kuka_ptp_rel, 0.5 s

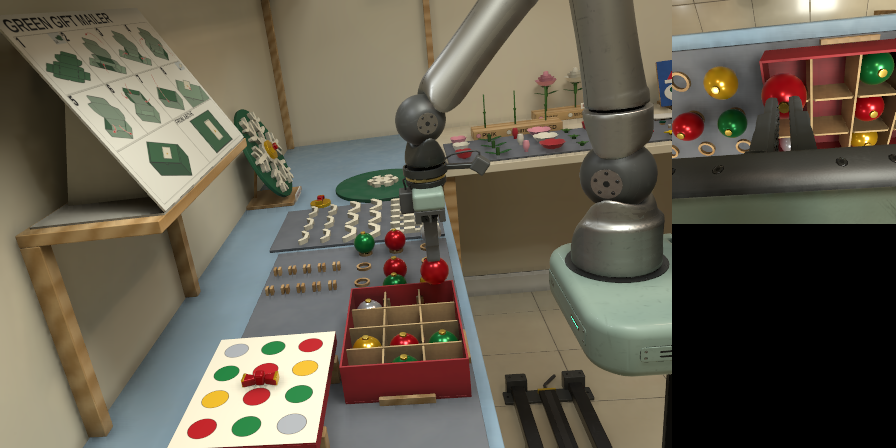R joints 37 2 50 135 -2 44 15, 356 68 143, 0 0 -100, 1 100 0, 9. Torso joints 470. Base. Camera 384 972 551, 13 -93 -35, -99 -8 -14

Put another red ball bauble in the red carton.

PTP_REL {A1 -0.84, A2 1.05, A3 0.28, A4 0.21, A5 -1.20, A6 -0.83, A7 1.99}
GRIP(6.6)
